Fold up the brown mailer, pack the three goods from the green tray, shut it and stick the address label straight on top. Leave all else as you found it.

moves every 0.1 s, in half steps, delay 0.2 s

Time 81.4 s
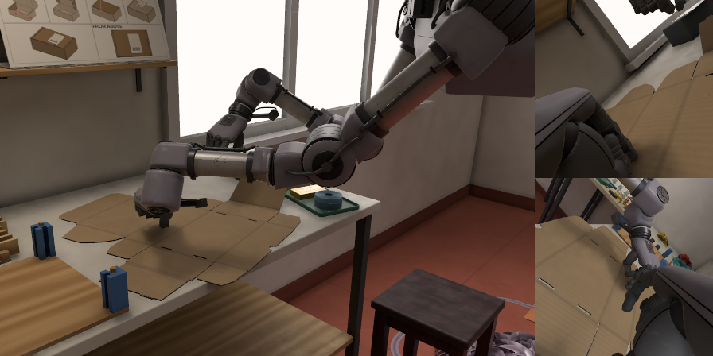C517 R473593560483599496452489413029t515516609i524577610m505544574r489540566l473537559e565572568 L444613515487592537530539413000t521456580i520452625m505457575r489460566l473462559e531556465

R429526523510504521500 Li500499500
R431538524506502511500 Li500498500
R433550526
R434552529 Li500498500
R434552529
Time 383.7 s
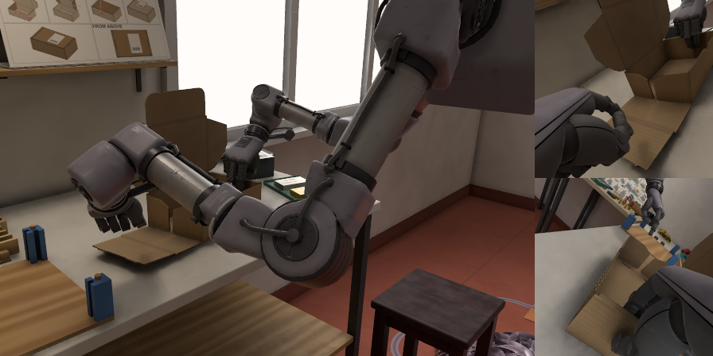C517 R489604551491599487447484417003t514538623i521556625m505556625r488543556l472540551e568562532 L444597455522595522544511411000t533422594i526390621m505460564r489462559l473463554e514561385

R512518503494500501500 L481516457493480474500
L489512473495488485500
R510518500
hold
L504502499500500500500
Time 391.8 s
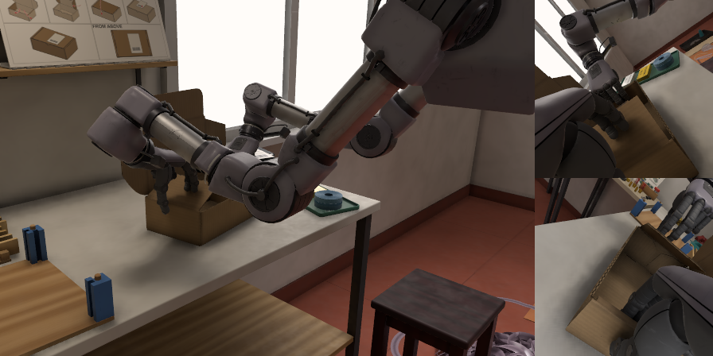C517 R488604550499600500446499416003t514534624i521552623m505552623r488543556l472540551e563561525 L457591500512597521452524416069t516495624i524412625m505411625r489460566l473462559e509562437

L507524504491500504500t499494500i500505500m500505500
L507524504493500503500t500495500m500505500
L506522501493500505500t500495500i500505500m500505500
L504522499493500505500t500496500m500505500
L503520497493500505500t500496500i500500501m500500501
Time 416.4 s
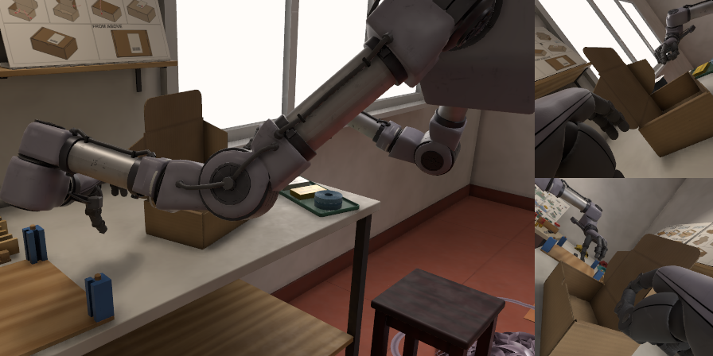C517 R498587556453583471429444457000t533579594i526610621m505540564r489538558l473536555e606573544 L429587474512584553485555418071t515497624i524411625m505411625r489460566l473462560e494552410

hold
hold
hold
hold
L498500502
hold
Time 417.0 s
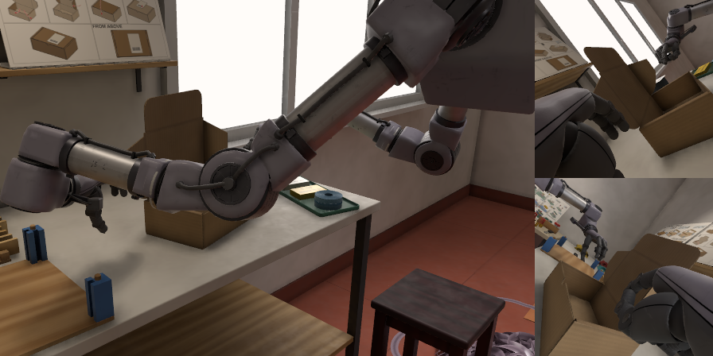C517 R499588556453583471429444457000t533579594i526610621m505540564r489538558l473536555e606573544 L429587474512584553485554417070t515496624i524411625m505411625r489460566l473462560e494552410

hold
hold
hold
Lt513493501i501492499m500497500r500500501
Lt541472496i502476494m500482501r501502513l500501504
Lt554446481i504459483m500462495r499479545l499495525
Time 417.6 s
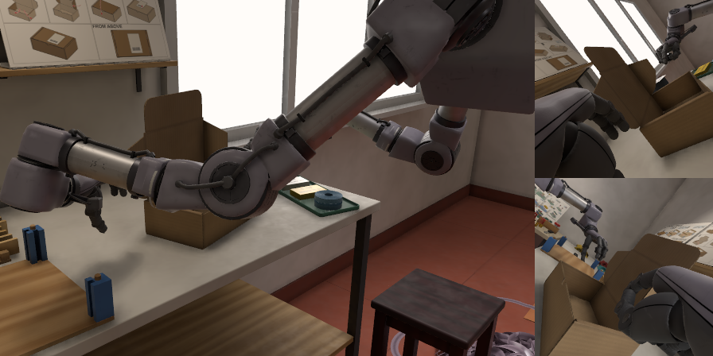C517 R498588556453583471429444457000t533579594i526610621m505540564r489538558l473536555e606573544 L429587474512584553485554417070t518495625i525409625m505410625r489460566l473462560e494552411

Lt540428462i504462480m500452486r495429549l493461544
Lt499427455i503474481m500457477r491399516l485425526
Lt483452468i502487488l484424498
Lt484479487m500495496
Lt493496500i500501501m500504503r499494495
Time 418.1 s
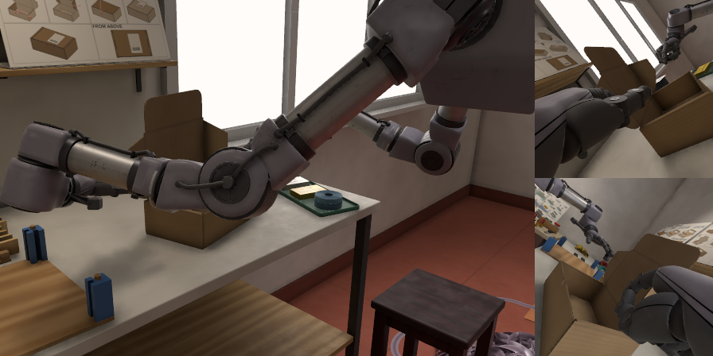C517 R498588556453583471429444457000t533579594i526610621m505540564r489538558l473536555e606573544 L429587474512584553485554417032t564402578i530360601m505350606r481367608l459394598e494552411

Lt496507509i499512511m500546522r502517511l501503502
Lt490514515i498519515m500594503r507571514l509540517
Lt481518515i498521515m500598456r508598477l516577498
Lt478514510i498515509m500558438r506575444l515573464
Lt485510504m500514457l507539452
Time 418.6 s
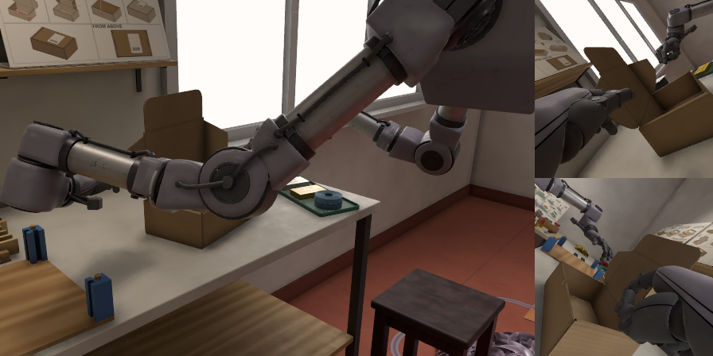C517 R498588556453583471429444457000t533579594i526610621m505540564r489538558l473536555e606573544 L429587474512584553485554417000t549410591i528377614m505446608r487434614l466425604e494552411

Lt493509501i499506503m500500487r500503477l501508472
Lt497508498i499505503m500499496r500500494
Lt497510495i500505502r500499495l500500496
Lm500500499r500499496l500499496 B498508497
Lt499504499 B494522491
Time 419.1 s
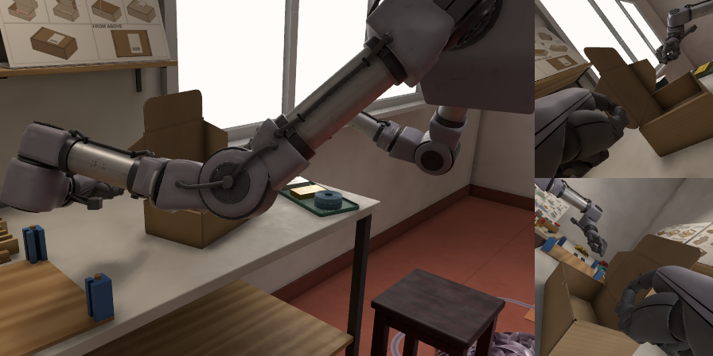C517 R498588556453583471429444457000t533579594i526610621m505540564r489538558l473536555e606573544 L429587474512584553485554417000t534417594i527389621m505459564r489463561l473464558e494552411

Lt500502500 B490536484
B487546480
B486549479
R500500500 B487547480
B490538483
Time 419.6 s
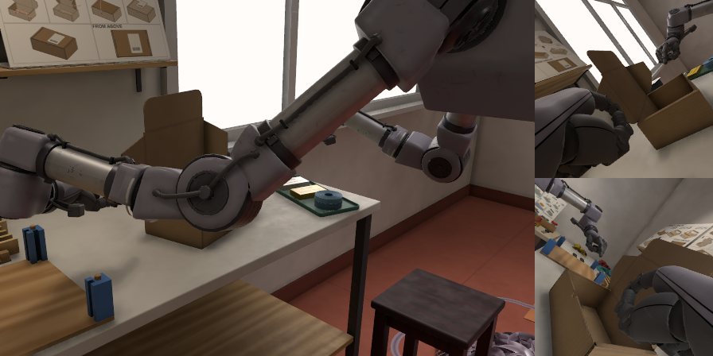C517 R499588542451583473427444461000t533579594i526610621m505540564r489538558l473536555e606573523 L425587464515584552480554418000t533422594i526390621m505460564r489463559l473464554e486552397

B494524489
hold
hold
hold
hold
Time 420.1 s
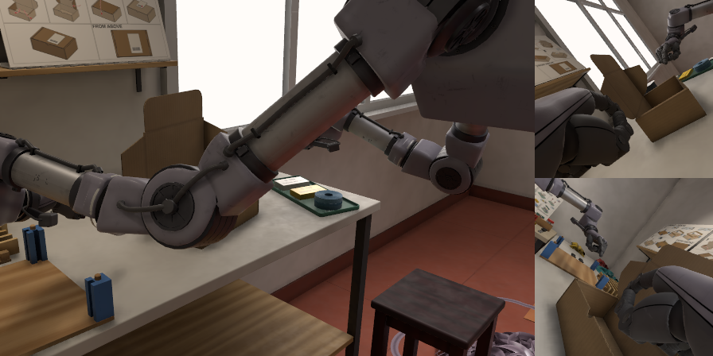C517 R500587534450583475425444463000t533579594i526610621m505540564r489538558l473536555e605573511 L423587459517584552477555419000t533422594i526390621m505460564r489463559l473464554e481552389

hold
hold
hold
hold
hold
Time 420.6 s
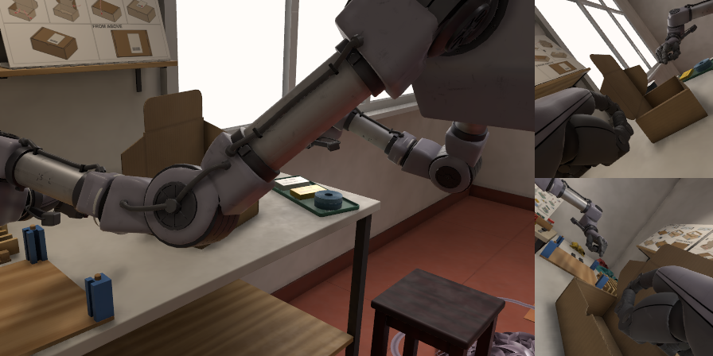C517 R500588534450583475425444463000t533579594i526610621m505540564r489538558l473536555e605573511 L423587459517584552477554419000t533422594i526390621m505460564r489463559l473464554e481552389

R477500491506500489500 L504504521502496500500
R453498482511500478500 L507506542504490501500
R442496477514500472500 L506506548504488501500
R444496477514498472500 L506508546502488500500
R444496477514498472500 L509510551504488501500
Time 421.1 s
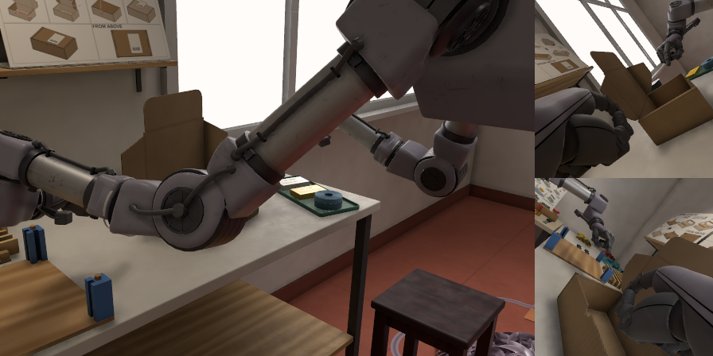C517 R492588531462590481419457460000t533579594i526610621m505540564r489538558l473536555e590574504 L423588466514583554481556419000t533422594i526390621m505460564r489463559l473464554e484555392

R445500480514500474500 L508506547503490503500
R451518489515500479500 L506504528
R461540500513500487500 L502502509500496500500
R466552507512500490500 L502500500500498500500
R470554508512502490500
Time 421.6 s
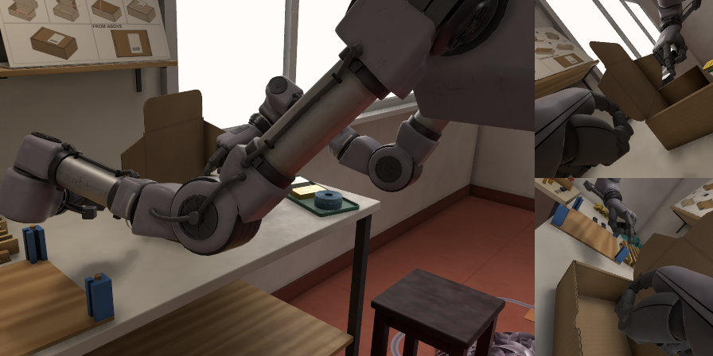C517 R479592528481598492413480455000t533579594i526610621m505540564r489538558l473536555e567568494 L425590475509582556487557419000t533422594i526390621m505460564r489463559l473464554e488558397

R477550509509502496500 L498500500
R486550509
R494552511
R494550509
R495546503
